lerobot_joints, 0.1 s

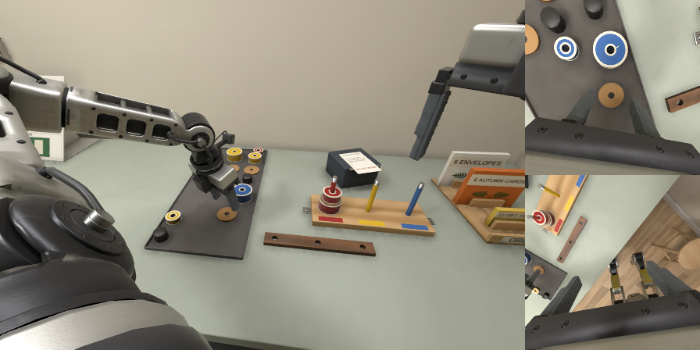R joints 125 0 -94 70 -56 98 -108, 398 64 321, 0 0 -100, 0 -100 0, 110. L joints 29 105 -49 114 -92 54 24, 345 476 56, 25 3 -97, 13 -99 0, 58. Torso joints 356. Base. Head 48 34. Camera 100 65 448, 56 61 -56, 74 -67 0
{"right_j1.pos": 124.6, "right_j2.pos": -0.3, "right_j3.pos": -93.6, "right_j4.pos": 70.4, "right_j5.pos": -56.0, "right_j6.pos": 98.0, "right_j7.pos": -107.9, "right_grip.pos": 100, "left_j1.pos": 28.8, "left_j2.pos": 104.8, "left_j3.pos": -49.4, "left_j4.pos": 114.3, "left_j5.pos": -91.9, "left_j6.pos": 53.6, "left_j7.pos": 24.4, "left_grip.pos": 53, "t1.pos": 356.4, "forward.pos": 0.0, "left.pos": 0.0, "turn_left.pos": 0.0, "pan.pos": 47.6, "tilt.pos": 34.0}

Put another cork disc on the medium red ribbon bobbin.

{"right_j1.pos": 124.6, "right_j2.pos": -0.3, "right_j3.pos": -93.5, "right_j4.pos": 70.5, "right_j5.pos": -56.0, "right_j6.pos": 98.0, "right_j7.pos": -107.9, "right_grip.pos": 100, "left_j1.pos": 26.8, "left_j2.pos": 102.3, "left_j3.pos": -51.3, "left_j4.pos": 113.0, "left_j5.pos": -95.5, "left_j6.pos": 50.8, "left_j7.pos": 25.9, "left_grip.pos": 53, "t1.pos": 356.4, "forward.pos": 0.0, "left.pos": 0.0, "turn_left.pos": 0.0, "pan.pos": 47.6, "tilt.pos": 34.0}
